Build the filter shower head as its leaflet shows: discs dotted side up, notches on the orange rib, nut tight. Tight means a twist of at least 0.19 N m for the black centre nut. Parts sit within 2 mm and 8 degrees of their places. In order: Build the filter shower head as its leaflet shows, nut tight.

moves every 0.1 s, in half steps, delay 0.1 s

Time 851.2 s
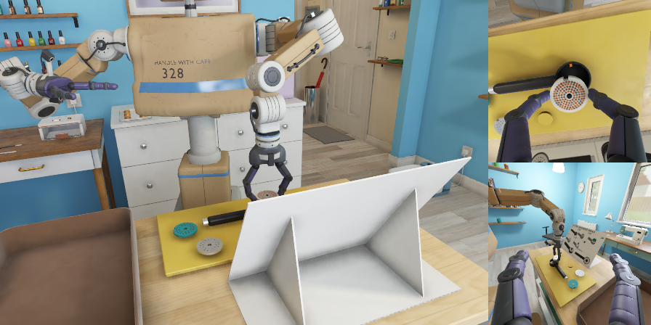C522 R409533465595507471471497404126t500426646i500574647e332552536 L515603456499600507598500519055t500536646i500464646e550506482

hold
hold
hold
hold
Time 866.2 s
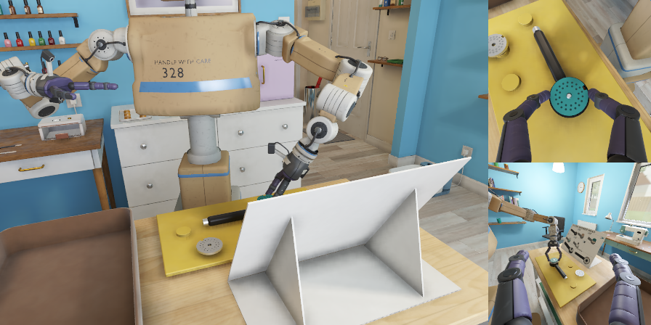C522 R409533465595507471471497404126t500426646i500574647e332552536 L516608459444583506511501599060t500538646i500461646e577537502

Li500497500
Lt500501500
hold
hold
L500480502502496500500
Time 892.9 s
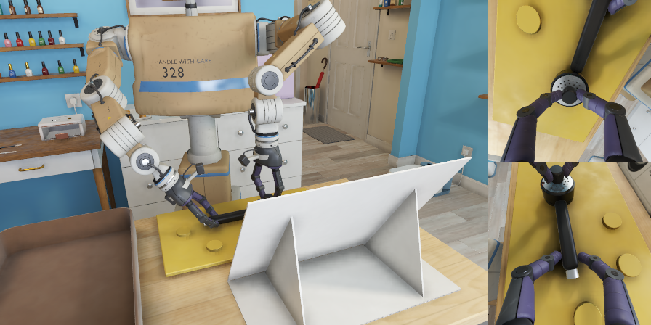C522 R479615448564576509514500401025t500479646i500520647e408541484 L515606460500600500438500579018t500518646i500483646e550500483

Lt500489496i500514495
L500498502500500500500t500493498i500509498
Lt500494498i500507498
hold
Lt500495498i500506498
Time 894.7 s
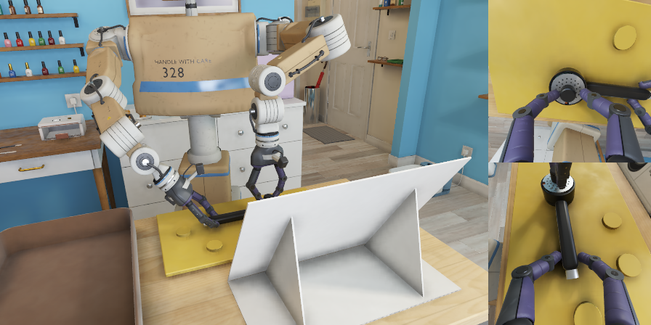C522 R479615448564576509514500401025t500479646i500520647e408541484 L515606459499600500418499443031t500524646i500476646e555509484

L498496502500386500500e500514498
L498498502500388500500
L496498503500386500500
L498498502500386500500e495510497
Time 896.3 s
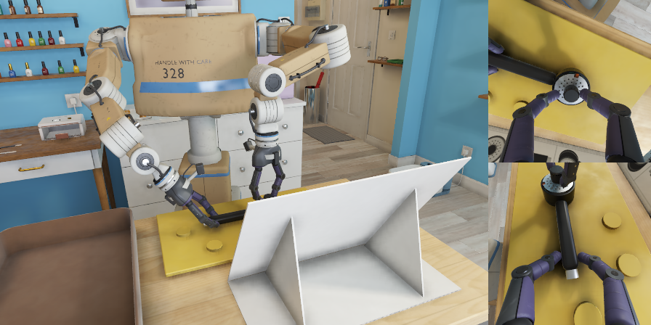C522 R479615448564576509514500401025t500479646i500520647e407542484 L515606459500600499567501574031t500524646i500476646e557514484

L498496502500448500500
L498498502500476500500
L498498502500492500500
hold
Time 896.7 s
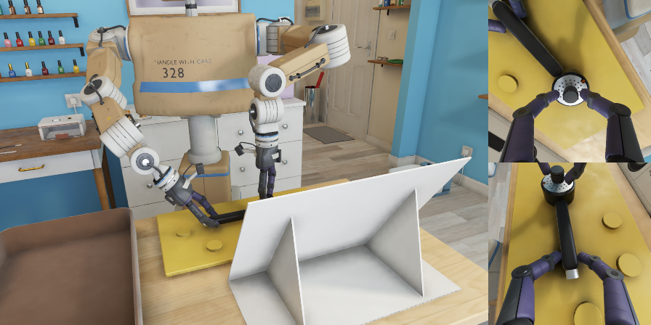C522 R479615448564576509514500401025t500479646i500520647e408541484 L515606459500600500531500595031t500524646i500476646e556514484

hold
L501496504500502500500t500495500i500505500
L503496505500504500500
L501496504500506500500t500495500i500505500
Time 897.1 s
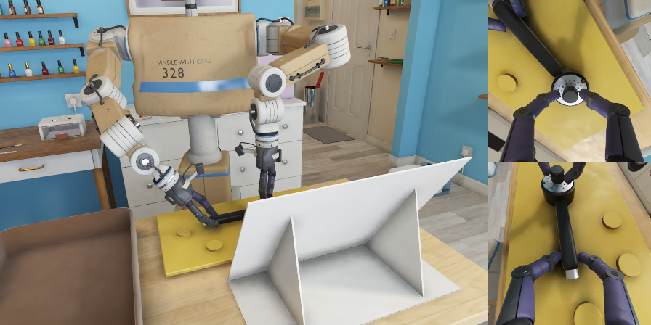C522 R479615448564576509514500401025t500479646i500520647e408541484 L515606460500600500531500595027t500522646i500478647e557514484

L499498504500506500500t500498500i500502500
L498498502500512500500t500496499i500507498
L498498502500520500500t500491497i500514495
L498496502500536498500
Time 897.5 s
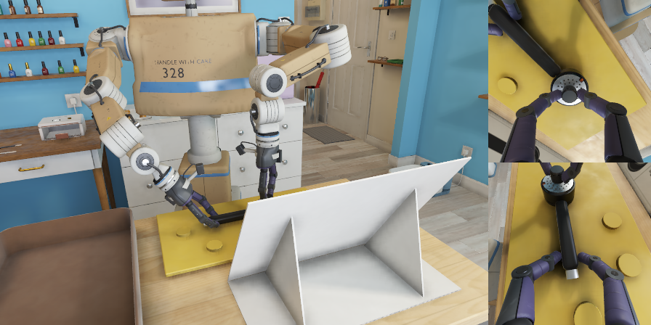C522 R479615448564576509514500401025t500479646i500520647e408541484 L516606460500600500538500593021t500519646i500481646e557513484

L498496502500554498500t500490496i500514495
L500496502500580500500i500514495e491480496
L500496502500600500500
L498496502500608500500t500489496i500516494
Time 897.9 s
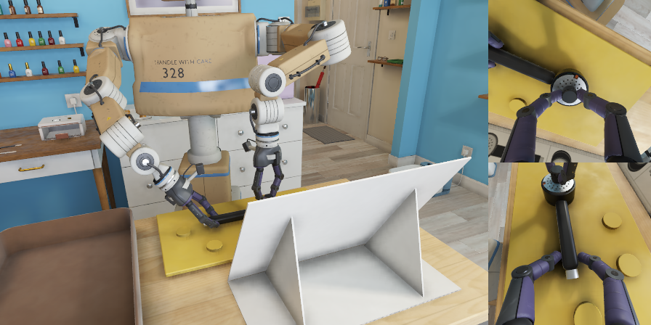C522 R480615448564576509514500401025t500479646i500520647e408541484 L516606460500600500576500565020t500518645i500482646e556511484

L498496502500612500500t500488496i500518493
L498496502500612500500t500487495i500519492
L498496502500612500500e487478496
L496496503500610500500i500518493
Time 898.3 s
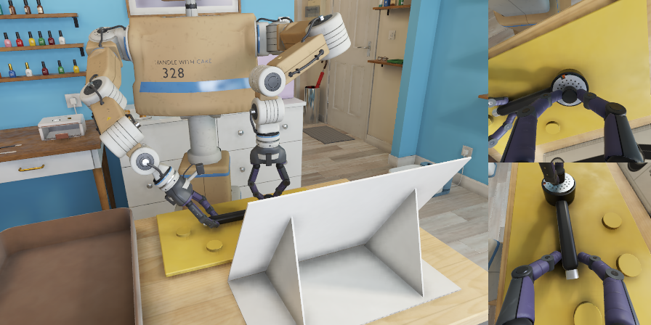C522 R480615448564576509514500401025t500479646i500520647e407541484 L516606460500600500599500490019t500518646i500483646e555508484

L496496503500610500500
L498496502500610500500
L498496502500612500500
L498496502500612500500e489490498
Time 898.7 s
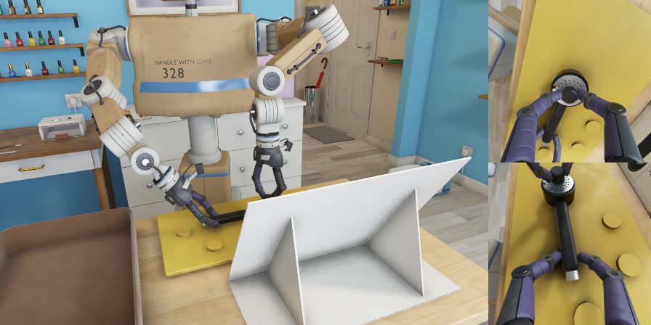C522 R479615448564576509514500401025t500479646i500520647e407541484 L516606460500600500560500420019t500518646i500483646e552503483

L498496502498610500500e496504499
L498496502498610500500
L498496502500612500500e498506498
L498496502500612498500
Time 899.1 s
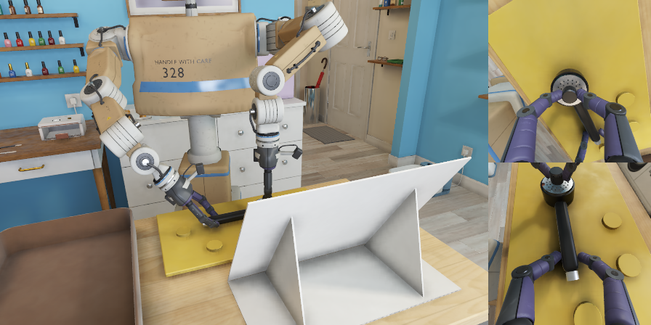C522 R480615448564576509514500401025t500479646i500520647e408541484 L516606460500600500484500401019t500518646i500482646e552502483

L500496502500610500500e502504500
L498496502500612500500
L499498504500610500500e502502500
L498496502498612500500
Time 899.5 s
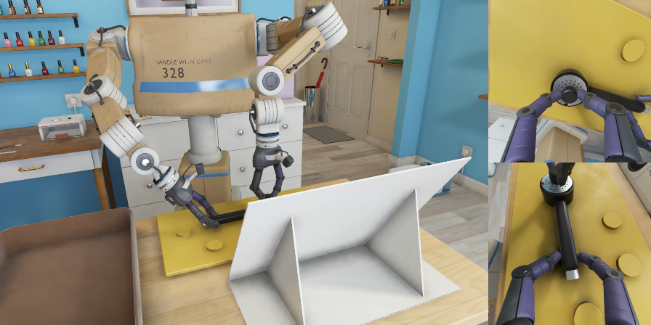C522 R480616448564576509514500401025t500479646i500520647e408541484 L516606460500600500423500436019t500518646i500482646e551502483

L500496502500612500500e502506500
L500496502500610500500
L498498502500610500500e498508498
L498496502500612500500
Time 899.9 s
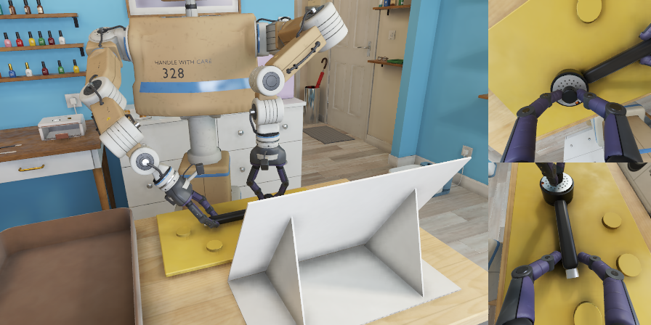C522 R479615448564576509514500401025t500479646i500520647e407542484 L516606460500600500403500522019t500518646i500482646e552502483

L499496504500606500500
L498496502500580500500
L498496502500550500500
L498496502500524500500t500489496i500515494
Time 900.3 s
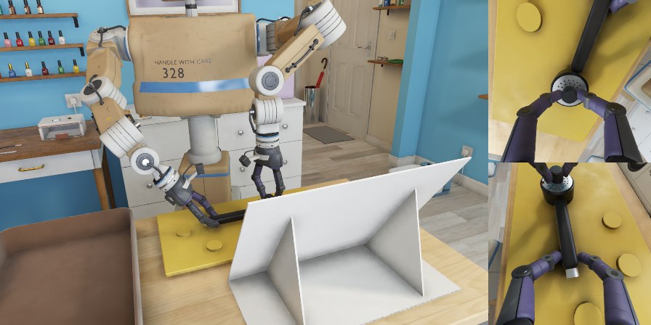C522 R479615448564576509514500401025t500479646i500520647e407541484 L516606460500600500437500578019t500518646i500482646e550501483

Lt500493498i500510497
Lt500495499i500508498
Lt500494498
Lt500496498i500506498
L498498502500496500500t500498499i500502499
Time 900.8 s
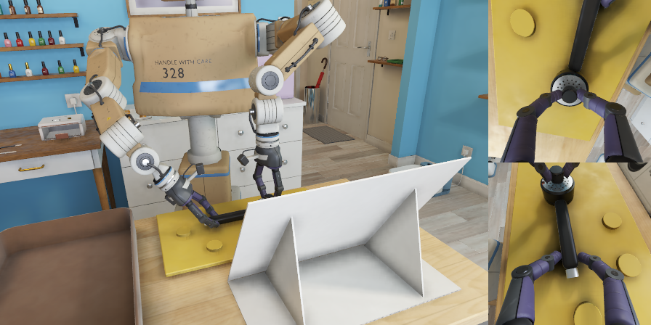C522 R479615448564576509514500401025t500479646i500520647e407541484 L516606460500600500443500582020t500518646i500482647e550500483

L498496502500490500500t500501500i500499500
L498496502500476500500t500503500i500497500
L498496502498458500500t500505500i500496500
L498496502500426500500
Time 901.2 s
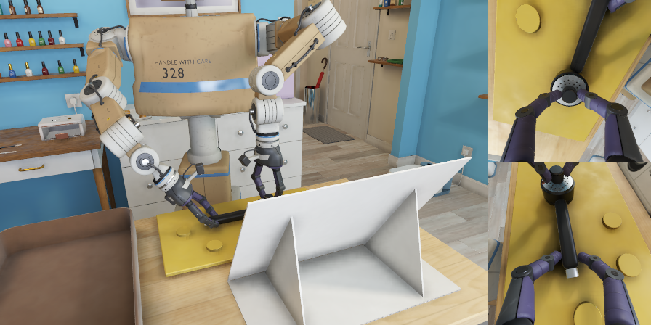C522 R479615448564576509514500401025t500479646i500520647e407541484 L516606460500600500432500574025t500521646i500479647e550501483

L499496504500402500500
L500498502500388498500
L500498502500388498500i500499500
L498498502500386500500
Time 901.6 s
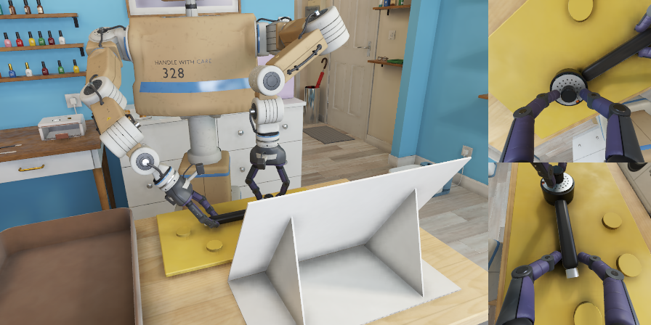C522 R479615448564576509514500401025t500479646i500520647e407541484 L516606460500600500401500512031t500524646i500477647e553504483

L498498502500384500500
L499498504500386500500e504516501
L498496502500384498500
L498496502500386498500
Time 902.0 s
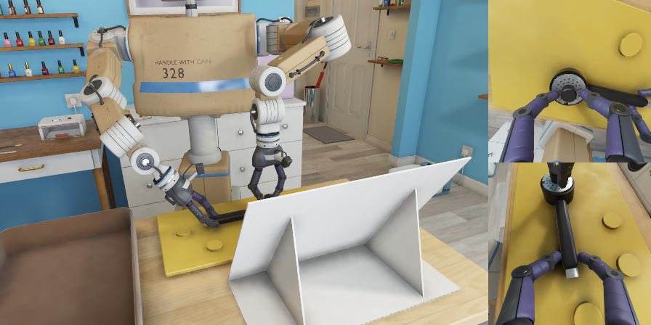C522 R479615448564576509514500401025t500479646i500520647e407542484 L516606460500600500425500433031t500524646i500476647e555509484

L498496502500388500500
L498498502500386500500
L498498502500384500500
L498498502500388500500e495504497
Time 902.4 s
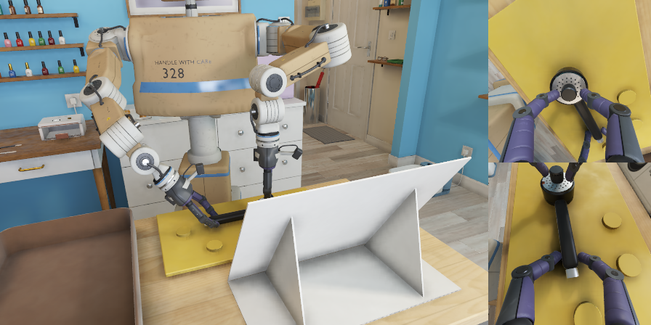C522 R479615448564576509514500401025t500479646i500520647e407542484 L516606460500600500500500400031t500524646i500476647e557513484

L499498504500388500500
L496496503500386500500e493500495
L498498502500386500500e496498499
L498496502500384500500
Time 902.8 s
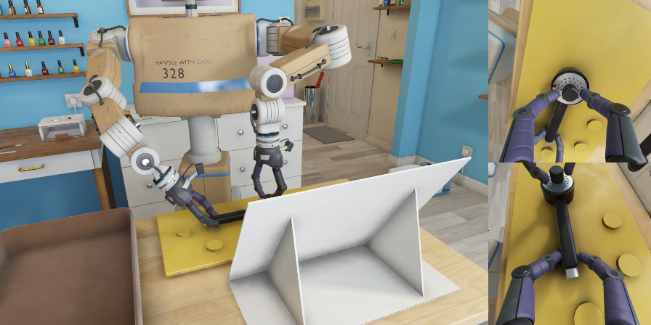C522 R479616448564576509514500401025t500479646i500520647e407542484 L516606460500600500574500433032t500524646i500476647e557514484

L499496504500386500500e495500497
L498498502500388500500
L498496500500390500500e496496499
L498498502500386500500
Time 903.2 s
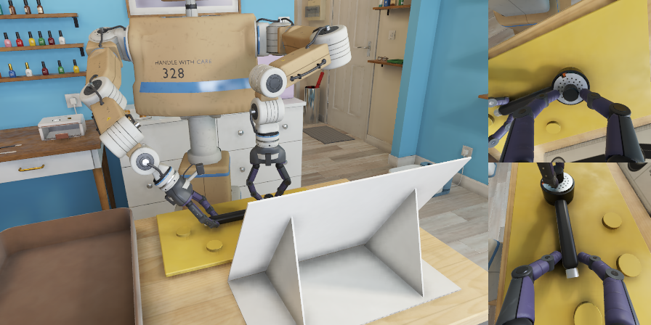C522 R480616448564576509514500401025t500479646i500520647e407542484 L516606460500600499600500499032t500524646i500476647e557514484

L498496502500386500500e493496495
L499498504500384500500
L498496502500394500500e495500497
L498496502500418500500e496494499
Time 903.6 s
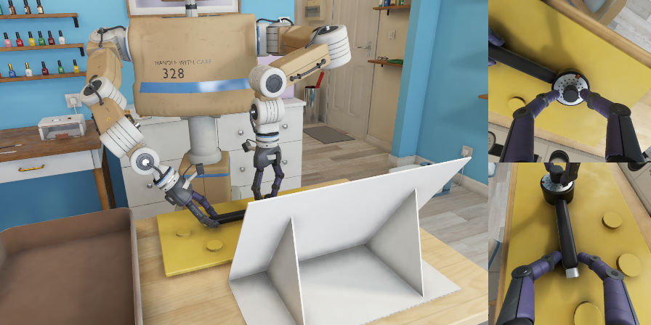C522 R479616448564576509514500401025t500479646i500520647e407542484 L516606460500600500560500580032t500524646i500476647e557514484

L498496502500448500500
L498496502500474500500
hold
hold
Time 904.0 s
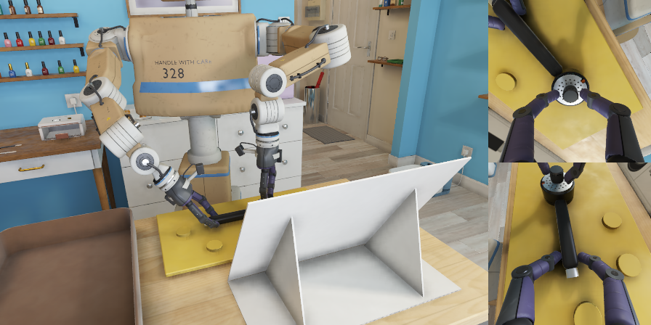C522 R479615448564576509514500401025t500479646i500520647e407542484 L516606460500600500529500596032t500524646i500476647e557513484

hold
L499498504500502500500t500495500i500505500
L501498506500504500500
L501496506500506500500t500495500i500505500
L501496504500508500500t500499500i500502500
